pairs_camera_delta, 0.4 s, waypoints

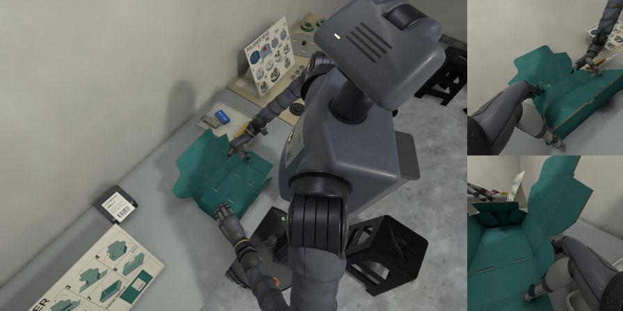R 16 26 1228, -8 94 34, -94 4 -33, 96, tips 25 -13 123, 20 97 126, 4 106 126, -12 107 122, -28 104 102. L -11 248 1010, -18 -7 98, 47 87 15, 96, tips 15 12 123, 21 -105 124, 4 -107 125, -13 -107 122, -28 -104 102. Base. Camera 1077, 6 -52 -85

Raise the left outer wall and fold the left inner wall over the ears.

R: position x=+4 y=+13 z=+3 rotation rx=+1.6 ry=-12.3 rz=-7.4 grip=-14 thumb thumb_x=-31 thumb_y=+16 thumb_z=+0 index index_x=+1 index_y=+1 index_z=+0 middle middle_x=+0 middle_y=-1 middle_z=+0 ring ring_x=+0 ring_y=+0 ring_z=+0 little little_x=+0 little_y=+0 little_z=+0 | L: position x=-18 y=-19 z=+8 rotation rx=-8.2 ry=+0.5 rz=-2.5 thumb thumb_x=+0 thumb_y=+0 thumb_z=+0 index index_x=+1 index_y=-3 index_z=-2 middle middle_x=+0 middle_y=+1 middle_z=+0 ring ring_x=+0 ring_y=+0 ring_z=+0 little little_x=+0 little_y=+0 little_z=+0 | base forward=+0 left=+0 turn_left=+0.0
